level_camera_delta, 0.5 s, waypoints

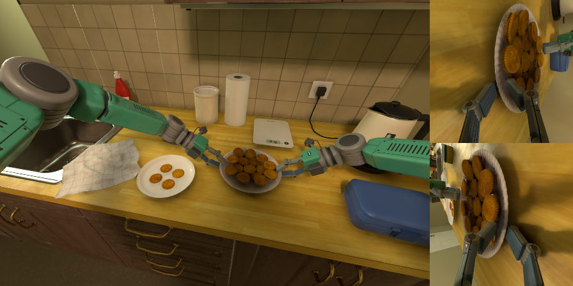R 236 467 433, -78 61 17, 59 79 -14, 19. L 18 468 476, 78 60 -16, 59 -80 -14, 18. Base. Camera 489, 0 62 79, 100 0 0

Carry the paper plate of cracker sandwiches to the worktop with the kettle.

R520488496500500500505 L481489504500500500505 B500500500
